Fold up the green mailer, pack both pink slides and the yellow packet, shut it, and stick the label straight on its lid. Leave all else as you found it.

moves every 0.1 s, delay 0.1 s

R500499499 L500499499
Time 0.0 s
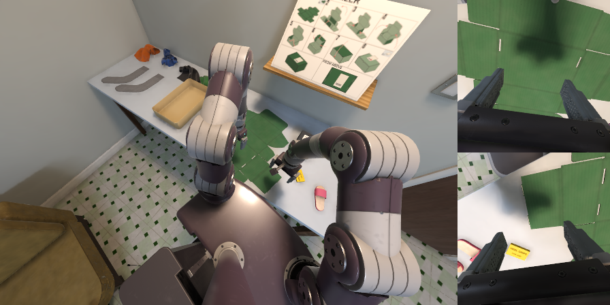C562 R560672315500600500432500574094e556555278 L507670358500600500431500573094e499550330 E547562

R500496499 L500496499
R500489498e500490500 L500489499e500490499
R500482498e500482501 L500481498e500482501
R500479499e500480502 L500479498e501479502
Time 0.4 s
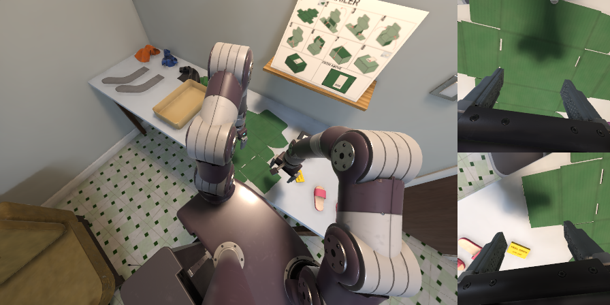C562 R560671315500600500432500574094e556556278 L507669358500600499431501573094e499551329 E547562

R500482499e500483501 L500482499e500483502
R500489499e500489501 L500488499e500489501
hold
hold
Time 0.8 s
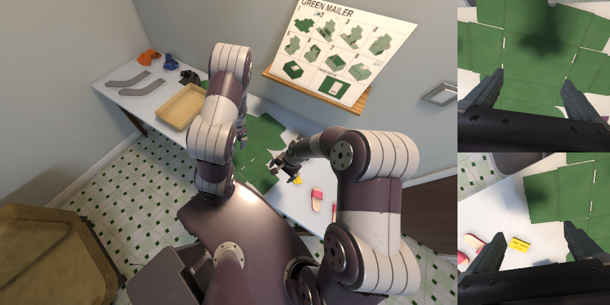C562 R560672315500600500432500574094e557555278 L507670358500600499431501573094e499550330 E547562

hold
hold
hold
B499502500
B496508500
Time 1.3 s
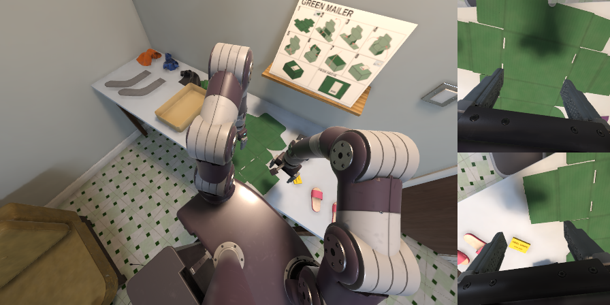C562 R560672315500600500432500574094e556555278 L507670358500600499431501573094e499550330 E547562

B491516499
B486525498
L496500500 B481533498
B478540498
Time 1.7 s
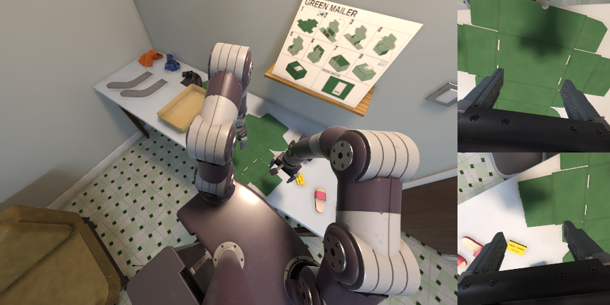C562 R559672315499600500432500574094e555555279 L506670358500600500431500573094e497550330 E547562

B474545498
B472550498
B470555498
B468558497
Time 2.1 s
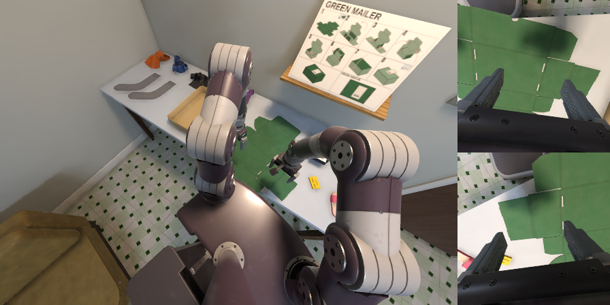C562 R559672315500600500432500574094e553555279 L507670358500600499431501573094e495550331 E547562

B467559497
B467559497
B467558497
B469556497
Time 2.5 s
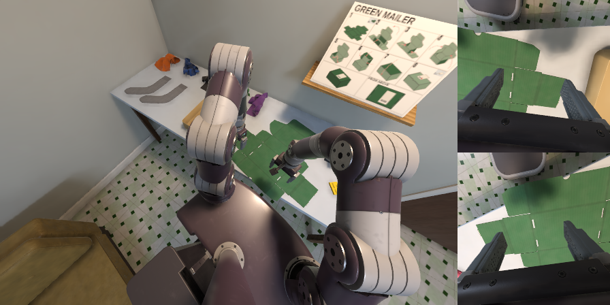C562 R560672315500600500432500574094e557555278 L507670358500600499431501573094e499550330 E547562

B471552498
B473547498
B476542498
B481535498
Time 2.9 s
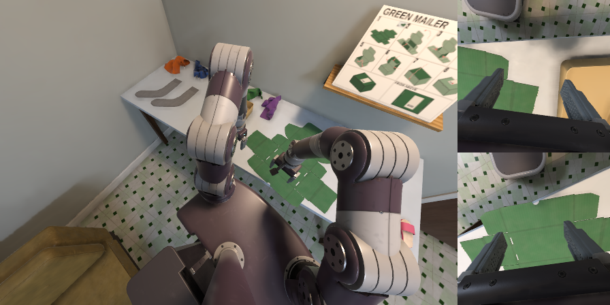C562 R560672314500600500432500574094e557555278 L508670358500600499431501573094e500550329 E547562

B485527498
B489520499
B493511500
hold
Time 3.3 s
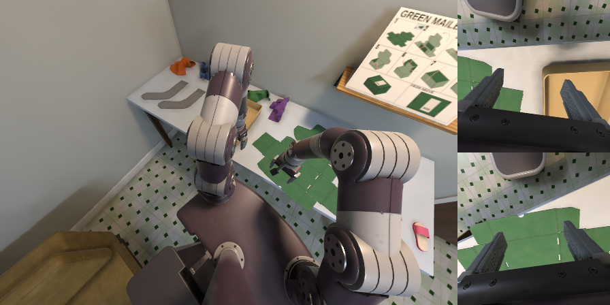C562 R561672314500600500432500574094e558555278 L508670357500600499431501573094e500550329 E547562

hold
hold
hold
hold
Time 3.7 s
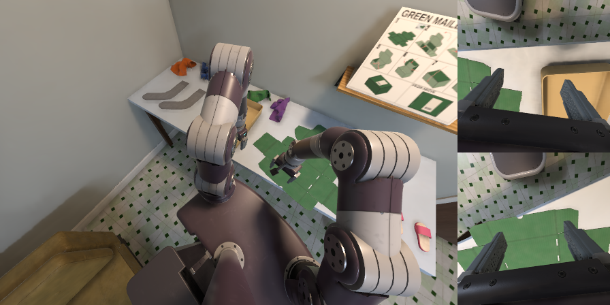C562 R560672315500600500432500574094e556555278 L507670358500600499431500573094e498550330 E547562

hold
hold
hold
hold
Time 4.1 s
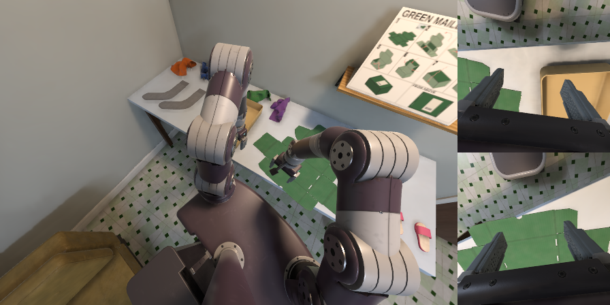C562 R560672315500600500432500574094e557555278 L507670358500600499431501573094e499550330 E547562

E487499
E460496
E426492
E396489
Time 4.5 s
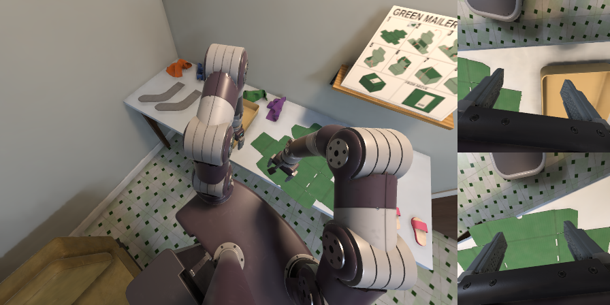C562 R555672318500600500428500570094e554555281 L500670358500600499427501569094e493550330 E544562

E378488
E376487
E390489
E419492
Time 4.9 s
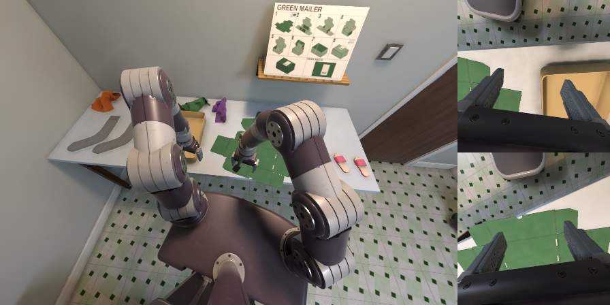C559 R510673334500600500404500529094e526556301 L443671344500600500404501527094e450551316 E516559

hold
hold
hold
hold
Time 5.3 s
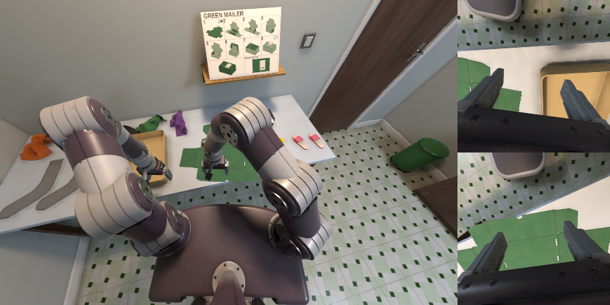C557 R482674333500600500400500502094e506557306 L414671325501600500400501500094e429551299 E500557

hold
hold
hold
R507500505500496499500 L503501506501500500500
R515502512500492498496 L506502514501500499495
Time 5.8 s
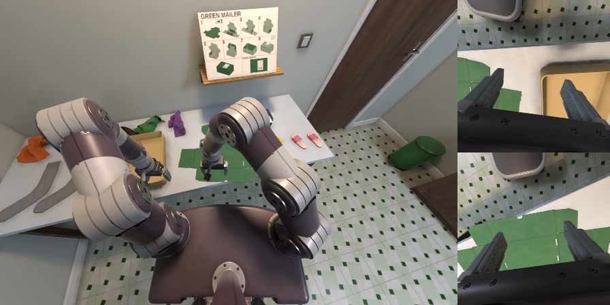C557 R481674333500600500400500500094e505557306 L414672324501600500400501499094e428551299 E500557

R523504519501487498500 L509504524502500498500
R529505524501483497489 L510506530503500498491
R531505526501482496500 L511506532503501498500
R532504527501482496491 L512506532503501498491
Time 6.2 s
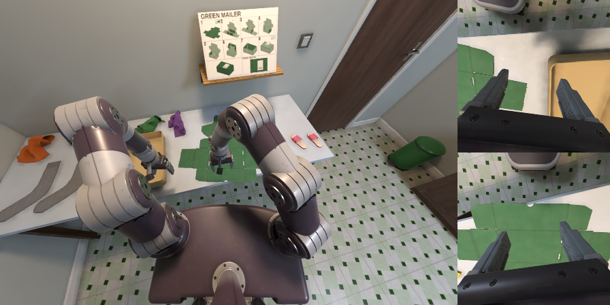C557 R492676342504600500402504479082e509558311 L417674336503600503400503500080e429555304 E500557

R532504527501482496500 L511506532504500498500
R531505527501482496492 L511506532504500498491
R531505526501482496500 L511506532504500498500
R532504527502482496492 L511506533504500498491
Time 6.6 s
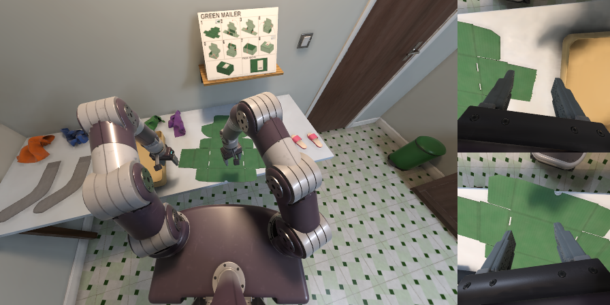C557 R505678354509600502412509453065e516562318 L422677350506600507400506500062e430560312 E500557

R532505527502482496500 L511506533504500498500
R531505527502482496491 L512506532504500498491
R532505527501481495500 L512506532504500498500
R532504527501481495492 L511506533504500498491
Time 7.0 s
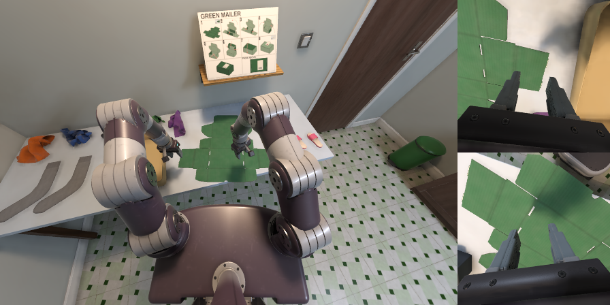C557 R519681366513599507429514431048e523565324 L427680365509599512400509501044e432566318 E500557

R531504527501482496500 L511506533503500497500
R531504527502482496491 L511506533503501497491
R532505527502482496500 L511506532504501498500
R532505527501482496492 L511506532504500498491
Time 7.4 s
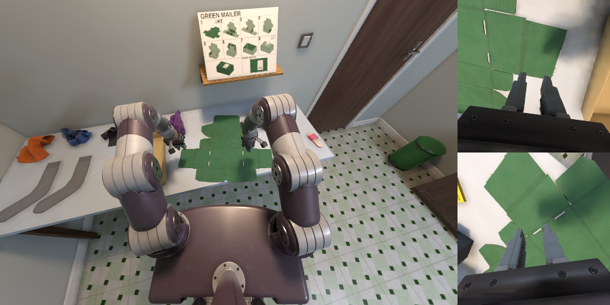C557 R532683378516598512452518414031e530570329 L431683379513598515401513502026e434574325 E500557

R531504527501482496500 L511506533504500498500
R531504527502482496491 L510508532504500498492
R531505527502481496500 L509512530504500498500
R530509527501482496494 L508517527503500498492
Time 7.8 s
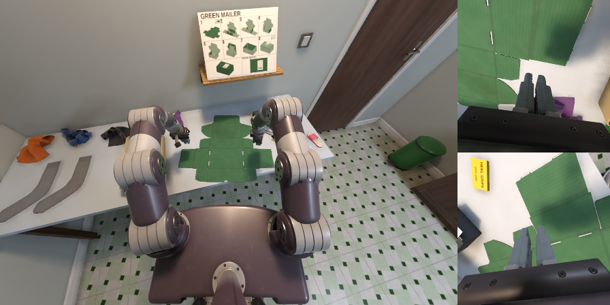C557 R546686390517597517478521405014e538576333 L436687394516597520401516503008e436583331 E500557

R527519527501484496500 L505523520502500499500
R521530524501487497495 L503528514
R512531517 L501525508
R504525509 L500518504
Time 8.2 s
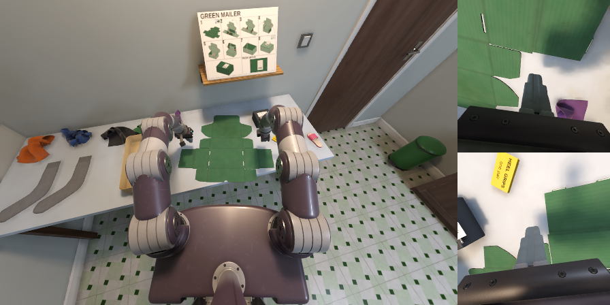C557 R556696400517596521499521402000e545589338 L438698402517596521402517504000e436598336 E500557

R500513503 L499509501
hold
R499499499501499500500
hold
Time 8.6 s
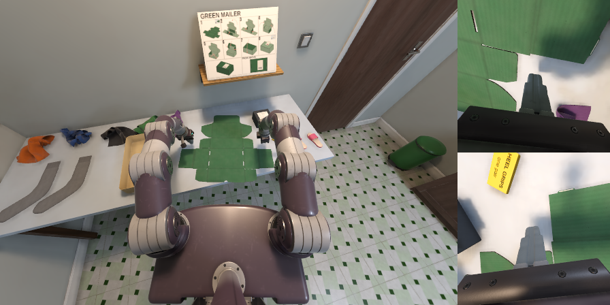C557 R556702402517596522500522403000e545596340 L438702403517596522402517503000e436603337 E500557

hold
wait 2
R500498498 L500498498
L500497497
hold
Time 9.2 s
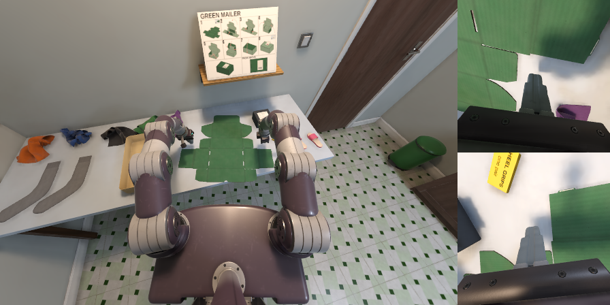C557 R556702402517596522501522403000e545596340 L438702403517596522401517503000e436603337 E500557

hold
hold
R500504499 L501504499
R500511498 L501510499
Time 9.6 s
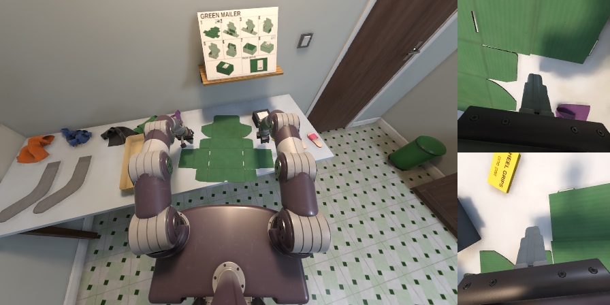C557 R556702402517596522501522403000e545596340 L438701403517596522401517503000e436602337 E500557

R500518498 L501516500
R500522498 L502519500501500500500
R500519498500500500500 L501518499
R500514498 L500515498
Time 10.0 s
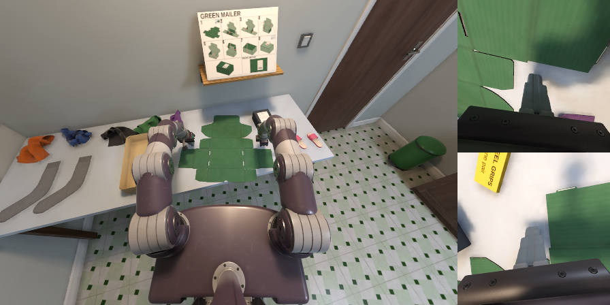C557 R556710401517596522501522402000e545603340 L438709403517596522402517504000e436609337 E500557

R500510498 L500510498
R500507498 L500506498
R500504499 L500506498
hold
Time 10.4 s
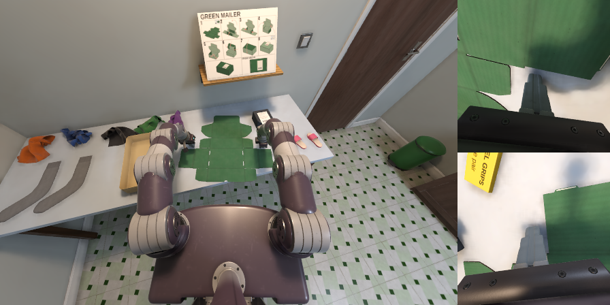C557 R556714402517596523501523403000e545608342 L438712404517596523401517504000e436613338 E500557

hold
R500504497 L501505496
R500503494 L501504493
R501503489 L501503488
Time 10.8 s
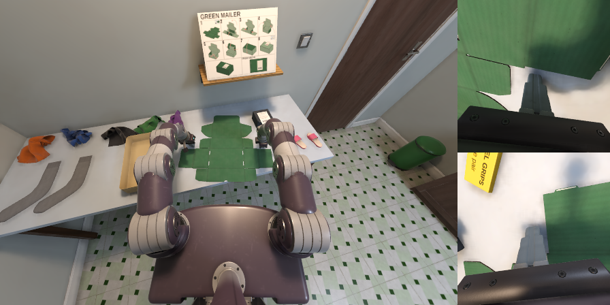C557 R556714402517596523501523403000e545607341 L438712404517596523401517504000e436613338 E500557

R501502483498500500500 L501502482498500500500
R503502474494500500500 L503502474494500500500
R505503469491500499500 L506502469490500499500
R506503470489500499500 L507502470488500499500
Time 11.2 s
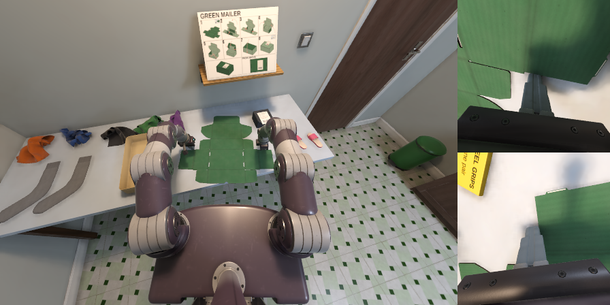C557 R557713395517597519501519402000e546603340 L439712396517597520401517503000e437608336 E500557

R507503472489500500500 L507502473488500500500
R506503477491500500500 L506502478490500500500
R505501482493500500500 L505500484493500500500
R502492489 L504491492496500499500
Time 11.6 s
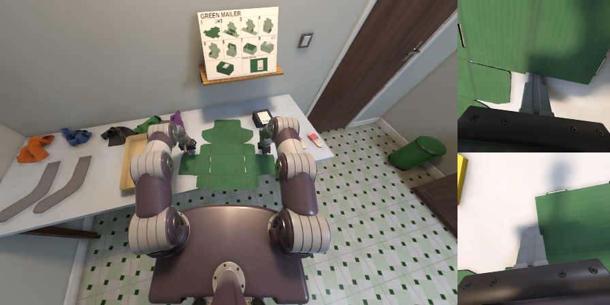C557 R559714386517598507501507400000e547601340 L441712387517598506401517501000e438606336 E500557

R498482494 L507481498498500498500
R487478485502500499500 L522479498497500496500
R476482471505500499515 L540484493495500493500
R470486464506500500500 L549490489495499491500
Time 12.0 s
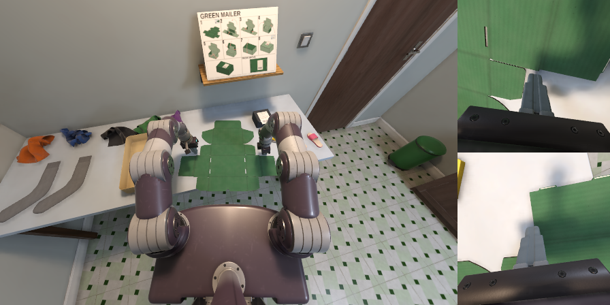C557 R555707381518598507501507400000e545594339 L448706385521598501402521500000e440601336 E500557

R468490461506500500514 L552493487494499491500
R468492460506500500500 L552494486494499491500
R468493459506500501515 L552494487494499490500
R469494458506500501500 L553494487494499490500
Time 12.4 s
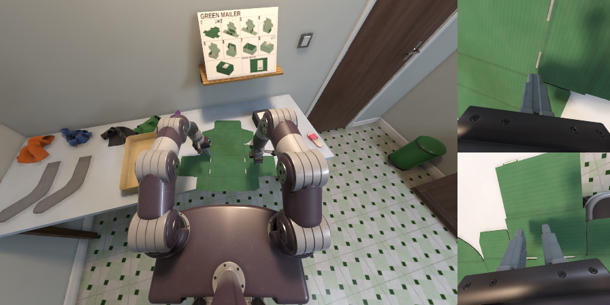C557 R541703365518597517501517401042e536583330 L470703380534594493406533496000e449599337 E500557

R470496458507501501513 L553495487495499490500
R472500458509501501500 L552499488495500491500
R474505457511500501511 L551504489495500492500
R476509457512500500500e485511458 L551511491496499494500
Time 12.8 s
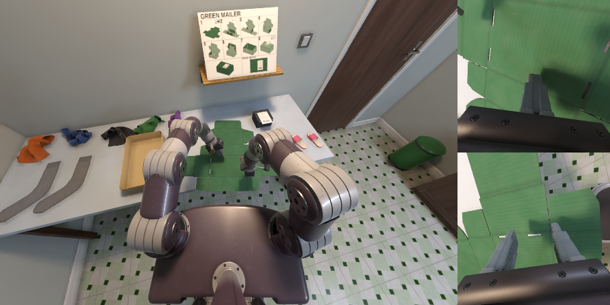C557 R528702347518594529500529404067e528582309 L493703375545588485411545492000e458601337 E500557

R477510459512500500508e475508477 L546516493498499496500
R480509468510499502500e474508487 L528515497499499497500
R485507477508499502505e480508490 L509512499
R492503487 L501510500
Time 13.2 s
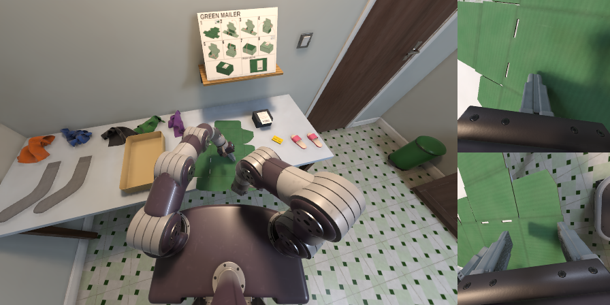C557 R520706332517588544500545411081e518587296 L508709373550585482413549489000e467610337 E500557

R497501495501500501500 L499510500
R500500499 L500508500
L500509500
hold
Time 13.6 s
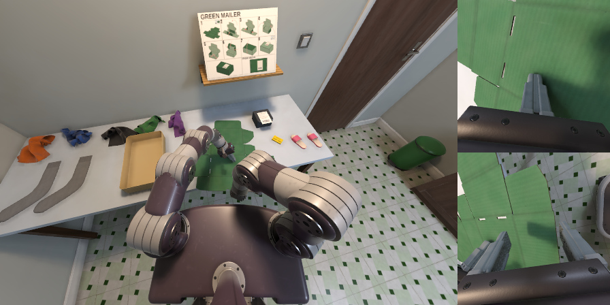C557 R518706330517587547500547412080e516588295 L508711374551584482414550490000e467614338 E500557

hold
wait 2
R500500502
R500501502
hold
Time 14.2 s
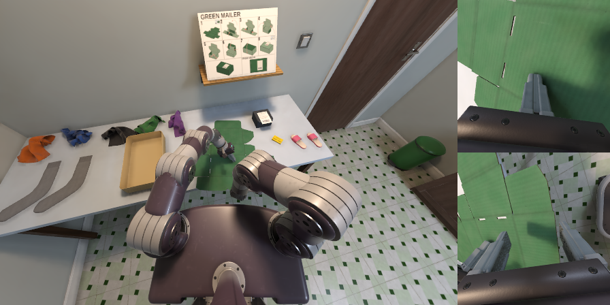C557 R518706331517587546500547412080e516588295 L508711374551584482414550490000e467614338 E500557

hold
hold
R500506504e495506507
R499514507
R498522511
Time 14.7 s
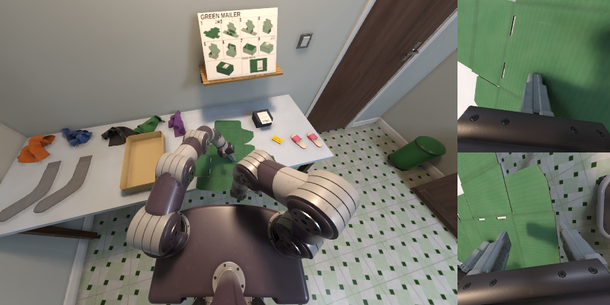C557 R518707331517587546500547412080e515589296 L508711374551584482414550490000e467614338 E500557

R497523512e490522518
R499505509e491504517 Le501506500
R500483506
R500474508499500500500
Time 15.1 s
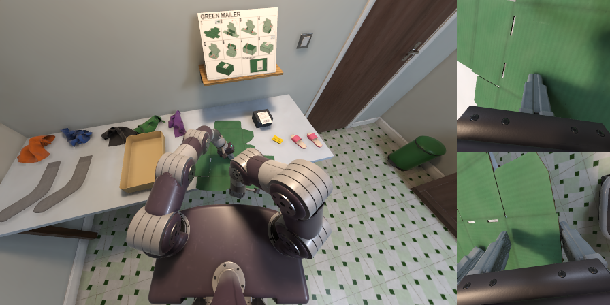C557 R518715335517587546500547412081e512596303 L508711374551584482414550489000e467614338 E500557

R500474511496500500500
R500475515493500500500
R499478518490500499500
R499482522488500499500
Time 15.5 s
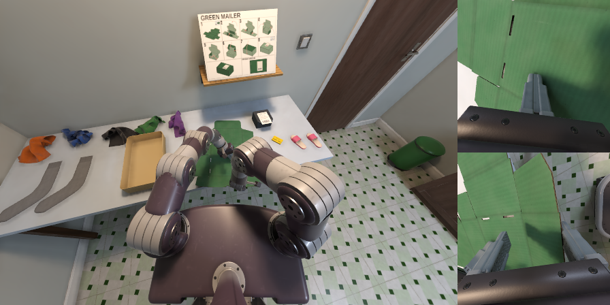C557 R518705339517590540500541409081e514584306 L508712375551584483414550490000e467615338 E500557

R499485524488500500500
R499488526488500500500
R500492526488500500500
R500496526489500500500
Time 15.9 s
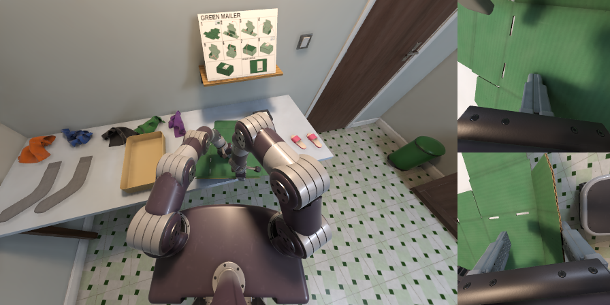C557 R518698347518596522500522403081e515575320 L508712375551584483414550490000e467615338 E500557

R501500525489500500500
R501504525490499502500
R501507526491499504500
R503510527495500507500
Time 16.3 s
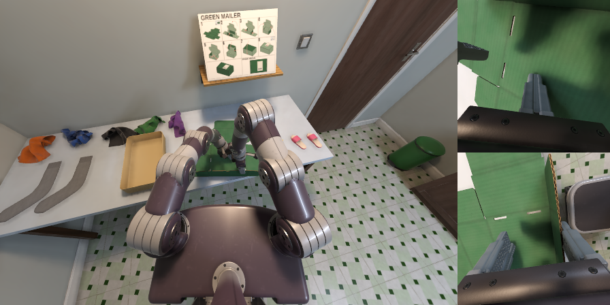C557 R518698357517598505500505400081e517576331 L508712374551584483414550490000e467615337 E500557

R504511526499500510500
R506514525501500511500
R507517523502500511500
R506517518502499508500
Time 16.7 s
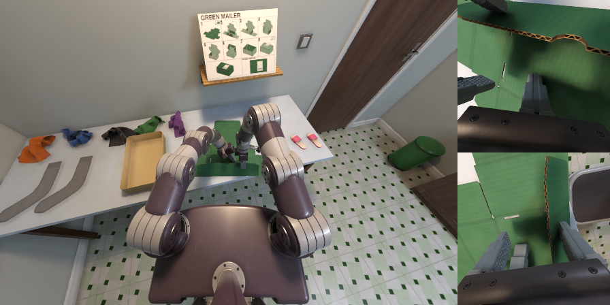C557 R520703367504600499500499400081e525584337 L508712374551584483414550490000e467615337 E500557

R503516513
R502514505503499500500 L500508496
R501511495504499497491
R499507481504499495500
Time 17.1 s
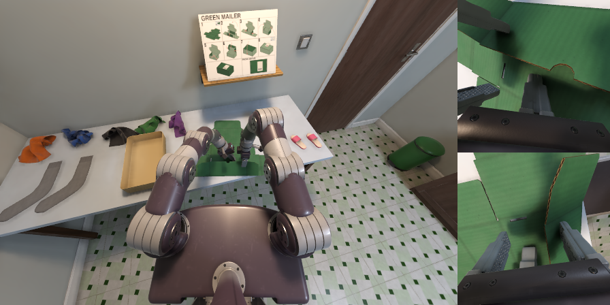C557 R521706371497600497500497400082e529589340 L509712375551584484414550490000e467615338 E500557

R497503468503499493487
R495499461503500491500
R494495461503500490486
R495494466501500492500
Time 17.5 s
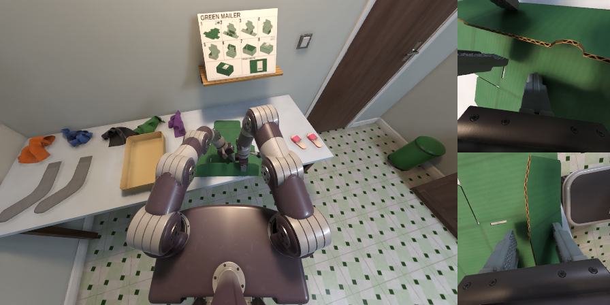C557 R519707358507600499500499400061e522584335 L508712374551584483414550490000e467615337 E500557

R497494474500500494500
R499496484500500496500
hold
hold
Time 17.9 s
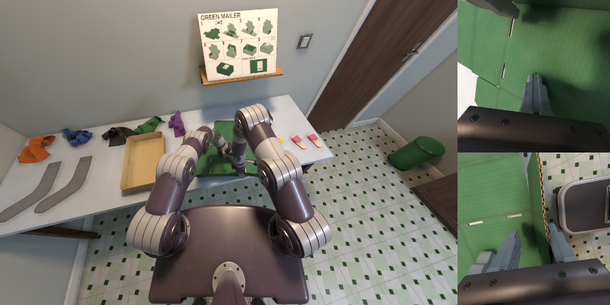C557 R518704347517599500500500400047e514580331 L508712374551584483414550490000e467615337 E500557

R500500500500500500460
R500500500500500500460
R500500499500500500460
R501500500500500500483
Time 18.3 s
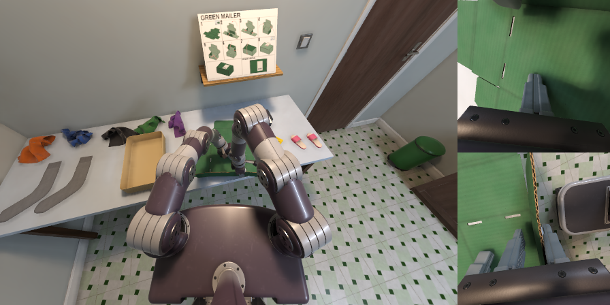C557 R518704347517599500501500400017e514580331 L508712374551584483414550490000e467615337 E500557

hold
hold
hold
hold
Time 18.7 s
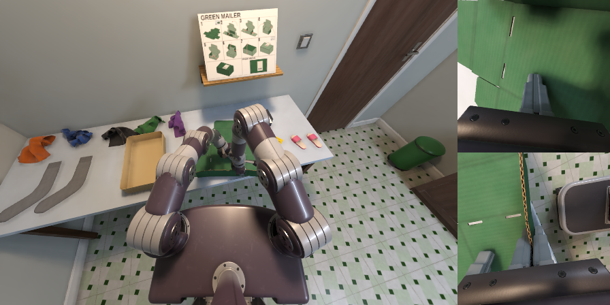C557 R518704347517599501501501400007e514580331 L508712374551584483414550490000e467615337 E500557

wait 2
L493499496501500501500
L484489495503500501510
L473477496505499502508
R500499498 L466465499507499501509
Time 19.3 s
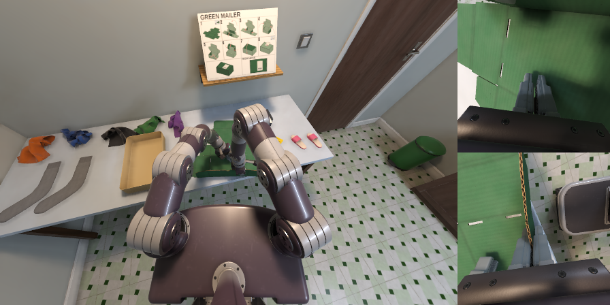C557 R518704346517599500501500400007e514580329 L504709372551585486414550491010e465610336 E500557

R500493497 L459467502508500500500
R500485498 L454473508508500499529
R500477499 L451480512507500499500
R500471499 L450484514508500499518
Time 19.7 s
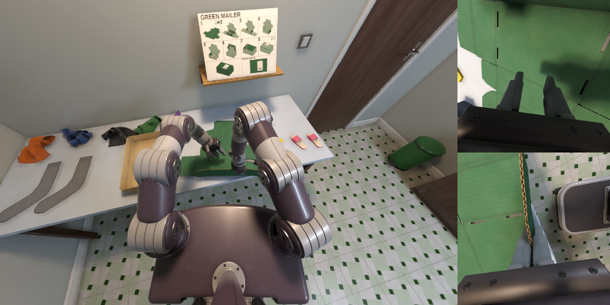C557 R518700346517598501501500400007e514577329 L485696375552585497414552496035e455594334 E500557

R500468499 L450486514509500499500
R501469498 L450488515509500499519
R501475498 L451495517510500498500
R501482499 L456502518511500498522
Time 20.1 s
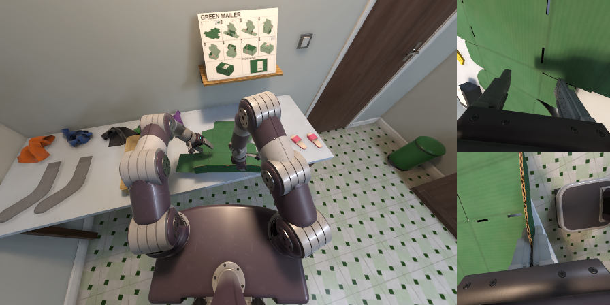C557 R518687346517599501501501400007e517565324 L464691383554584509416554504072e440590333 E500557

R500490500 L479512514507500499500
L504520508
L517524505
L518523503
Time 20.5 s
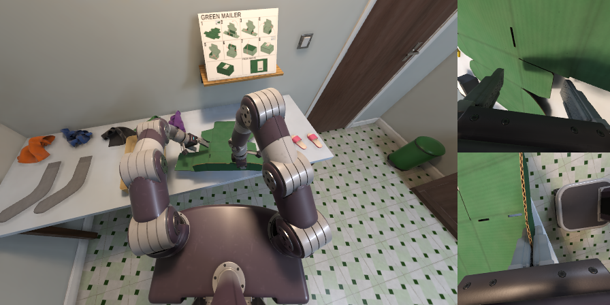C557 R518683346517598500501500400007e518561321 L458697388556582515417555508094e434598333 E500557

L515518502501500500500
R501501498 L510513502
R501506498 L506507500
R501514499 L503501500
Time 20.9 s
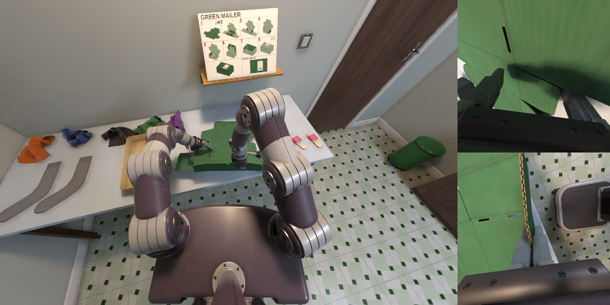C557 R518684346517599501501500400007e518561321 L463705389556581515417555509094e437606335 E500557

R500522500 L503499501500499503500
R500528499 L505499502500499506500
R500531499 L508499503500499509500
R500530499 L512496504500498510500
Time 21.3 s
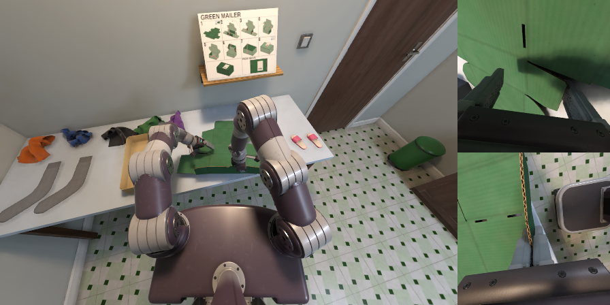C557 R518694346518598500500500400007e516569325 L464705390551585516414550508094e439605335 E500557

R500524500 L517488503500499507500
R500517499 L522480501500500502500
R500508499 L526479498
L529484496
